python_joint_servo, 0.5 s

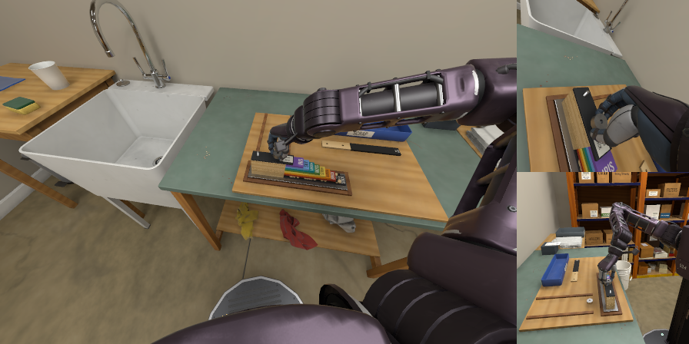R joints 126 53 -125 131 67 -55 69, 448 -130 959, -1 0 -100, 96 29 -1, 19, tips 13 24 104, 20 56 105, 5 54 106, -8 34 50, -18 34 45. Torso joints 590. Base. Camera 125 -17 1305, 61 -11 -79, -18 -98 0
arm.servo_j([2.194, 0.922, -2.175, 2.289, 1.172, -0.957, 1.208])
arm.gripper.move(0.019)
arm.move_thumb(0.013, 0.024, 0.104)
arm.move_index(0.020, 0.056, 0.105)
arm.move_middle(0.005, 0.054, 0.106)
arm.move_ring(-0.008, 0.034, 0.050)
arm.move_little(-0.018, 0.034, 0.045)
torso.move(0.590)
base.move(0.000, 0.000, 0.000)

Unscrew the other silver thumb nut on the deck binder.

arm.servo_j([1.988, 1.016, -1.972, 1.988, 1.982, -0.839, -0.390])
arm.gripper.move(0.004)
arm.move_thumb(0.013, 0.036, 0.100)
arm.move_index(0.019, 0.050, 0.104)
arm.move_middle(0.005, 0.046, 0.103)
arm.move_ring(-0.008, 0.035, 0.048)
arm.move_little(-0.018, 0.035, 0.043)
